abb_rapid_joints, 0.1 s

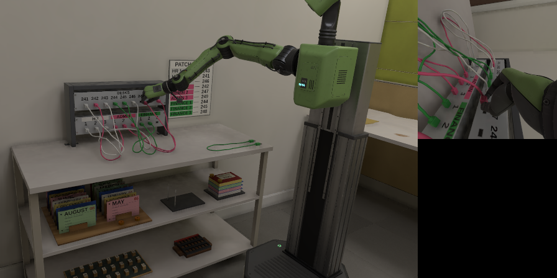R joints -45 102 79 -32 69, 456 -735 967, 3 -80 -60, 99 -5 10, 3, tips 15 34 124, 16 58 125, 7 45 63, -10 43 55. Torso joints 695. Base. Camera 1286 894 1352, -58 -76 -30, -80 59 7
MoveAbsJ [-44.6,101.6,78.9,-31.5,69.4], vmax, fine, tool0;
g_MoveTo 2.6;
Set_thumb [15.3,33.9,124.0];
Set_index [16.1,57.9,125.3];
Set_middle [6.8,45.1,62.9];
Set_ring [-10.0,43.3,55.4];
Set_torso [694.7];
Set_base [0.0,0.0,0.0];

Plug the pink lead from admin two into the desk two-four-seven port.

MoveAbsJ [-47.9,103.7,75.1,-27.0,73.6], vmax, fine, tool0;
g_MoveTo 0.0;
Set_thumb [20.8,69.0,106.9];
Set_index [22.8,24.6,106.9];
Set_middle [6.8,45.2,63.0];
Set_ring [-10.0,42.8,55.8];
